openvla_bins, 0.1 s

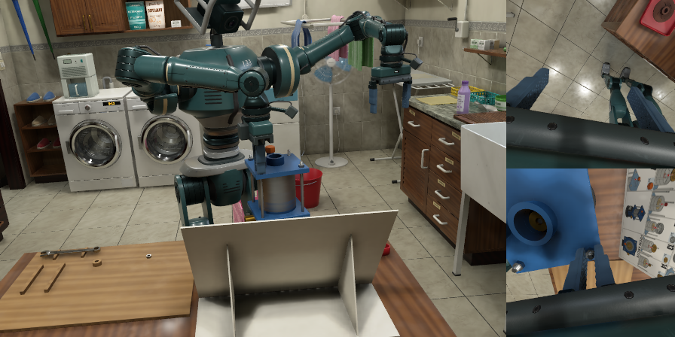R 17 -3 1105, 7 94 33, 24 31 -92, 12. L 414 -188 1371, 6 94 33, -91 19 -37, 110. Base. Camera 1463, -6 -94 -33

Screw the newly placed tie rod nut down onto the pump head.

128 128 128 126 109 121 63 128 128 128 128 128 128 255 128 128 128
